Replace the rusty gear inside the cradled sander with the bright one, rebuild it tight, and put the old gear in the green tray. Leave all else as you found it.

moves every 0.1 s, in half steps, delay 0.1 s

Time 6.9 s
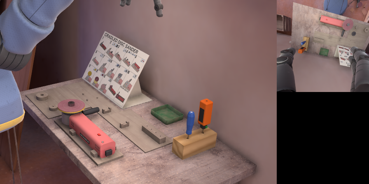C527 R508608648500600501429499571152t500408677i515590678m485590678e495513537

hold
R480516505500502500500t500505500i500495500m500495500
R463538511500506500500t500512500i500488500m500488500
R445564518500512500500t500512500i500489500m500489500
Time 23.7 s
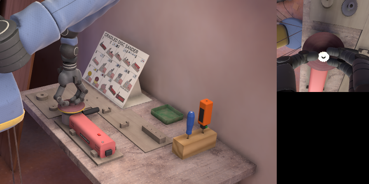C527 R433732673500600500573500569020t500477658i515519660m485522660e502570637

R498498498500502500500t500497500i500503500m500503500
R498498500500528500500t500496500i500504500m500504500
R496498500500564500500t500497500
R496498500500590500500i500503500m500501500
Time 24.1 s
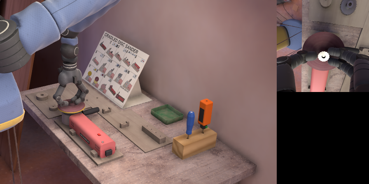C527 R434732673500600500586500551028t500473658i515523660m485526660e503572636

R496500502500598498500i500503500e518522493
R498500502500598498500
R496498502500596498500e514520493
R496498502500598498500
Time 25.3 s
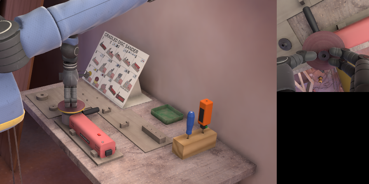C527 R434732673500600500495500400030t500473658i515526660m485526660e512585631

R498498500500598500500
R500498500500598500500
R498500500500598498500e513522491
R498498500500596498500
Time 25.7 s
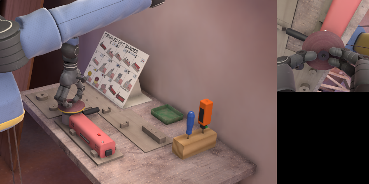C527 R434732673499600500437500422030t500473658i515526660m485526660e514589630

R496496500500596498500e510518493
R498498498500596500500
R498500498500598500500e511520489
R498500498500598500500
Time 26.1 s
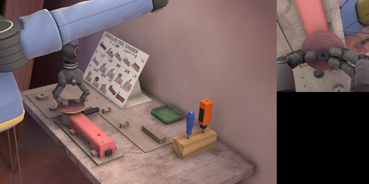C527 R434732673500600500400500491030t500473658i515526660m485526660e517594628

R496496498500598498500
R496498498500596498500e511518491
R496498498500596500500
R496498498500598500500e507518491
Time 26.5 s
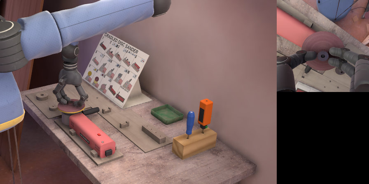C527 R434732673500600500419500559030t500473658i515526660m485526660e518597627

R496498498500598500500
R496498500500598498500
R496498500500596500500t500503500i500499500m500498500e506518494
R496498500500568500500t500506500i500495500m500495500
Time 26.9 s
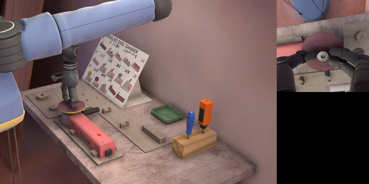C527 R434732673500600500478500598030t500473658i515526660m485525660e519601626

R498498498500530500500
Rt500499500i500495500m500495500
Rt500499500i500501500m500500499
Rt500504497i500497498m500496498
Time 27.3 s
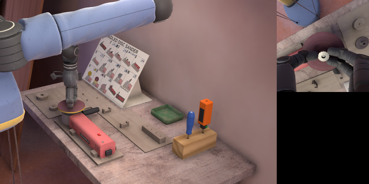C527 R434732672500600500491500600023t500475659i515521660m485521660e519602626

Rt500510495i500494497m500493496
Rt500506497i500496498m500495498
Rt500507498i500496499m500494498
R496498502500490500500t500508497i500495499m500492498
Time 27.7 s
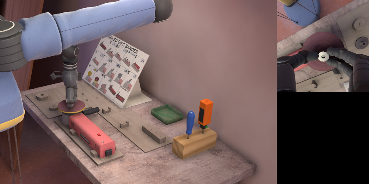C527 R434732672500600500491500600019t500478658i515519658m485520659e520602626

R498498502500454500500m500492497
R498498500500418500500t500509496i500494498e494488502
R498498502500402498500m500492496
R498498502500402500500i500494497
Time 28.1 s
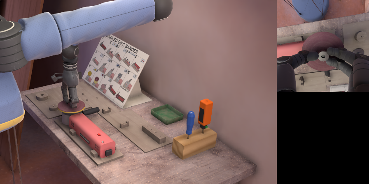C527 R434732672500600500445500583019t500478658i515518659m485520660e519599626

R498498502498402500500e496484502
R498498502498402500500
R498498504500402500500t500507497i500496498m500494497e492480505
R496498504500402500500
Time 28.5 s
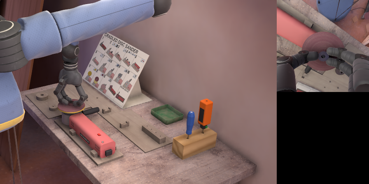C527 R434732672499600500406500535019t500478658i515519659m485520660e518596627

R496498504500402500500
R496498504500402500500e490482507
R496498504500402500500
R494498504500402498500e491480509
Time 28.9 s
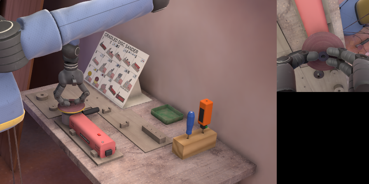C527 R434732673499600500410499456019t500478658i515519659m485520660e516591628

R494498504500402500500
R494498504500400500500e490480507
R494498504500402500500
R492498503500402500500e489480509
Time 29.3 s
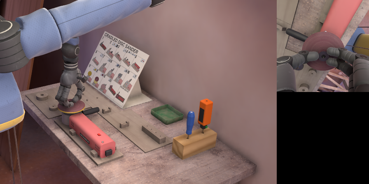C527 R434732673500600499461500408019t500478658i515519659m485520660e513587630

R492498503500402500500e490480507
R492498503502402500500e488482507
R492498501502402500500e494484502
R492498501500402502500e492484503
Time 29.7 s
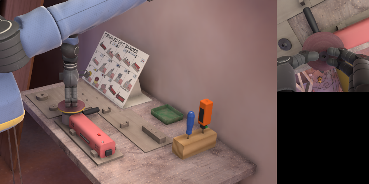C527 R434732673500600500532500405019t500478658i515520659m485521660e511582632

R494498500500402500500e490482505
R494498500500400500500
R494498498500402500500e490484505
R494498498500402502500
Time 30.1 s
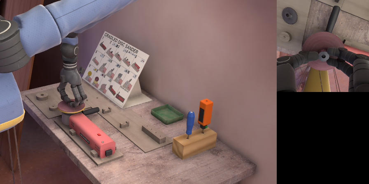C527 R434731673500600500587500450019t500479658i515520659m485521660e508578634

R494498498500402502500e490482503
R496498498500402500500
R496498498500402500500
R496498498500402500500e490484503
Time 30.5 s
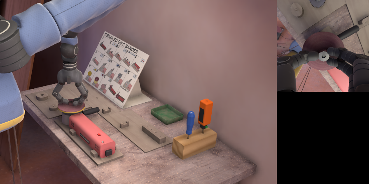C527 R433731673500600500598500520019t500479658i515520659m485521660e505574635

R498498498500402502500i500494497m500492496
R498498500500418502500t500503498i500496498m500495498e488484503
R498498500500456500500t500501500i500499500m500499500
Rt500499500i500502500m500501500
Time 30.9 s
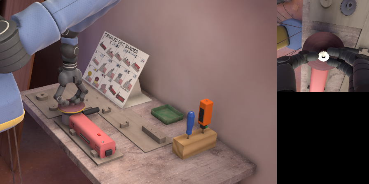C527 R433731673500600500573500568019t500478658i515519659m485521660e502570636

Rt500498500i500503500m500503500
R498500500500516500500t500496500i500505500m500504500
R496500500500552500500m500504500
R496498500500584500500i500502500
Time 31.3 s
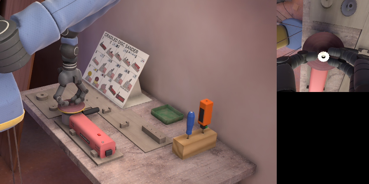C527 R433732673500600500583500556027t500474658i515524659m485524660e503571636

R496498500500596500500i500501501e517524491
R496498502500598500500t500499500i500501501
R496498502500598500500
R498498502500598498500e517520491
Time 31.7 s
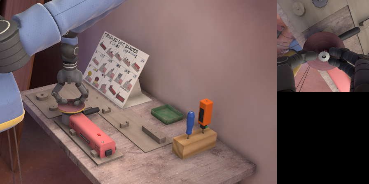C527 R433731673499600500599501488029t500473658i515525660m485526660e507576634

R498498500500596498500
R498498502500596498500e514520493
R498498502500598500500
R498498502500598500500i500501500e515522489
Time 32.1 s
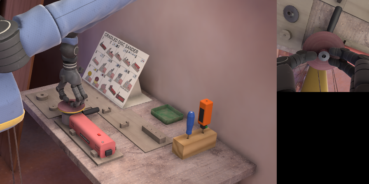C527 R433731673500600500567500425029t500473658i515525660m485526660e509580633

R498500500500598500500
R498498500500596498500
R498498500500596498500e512520493
R498498500500598498500
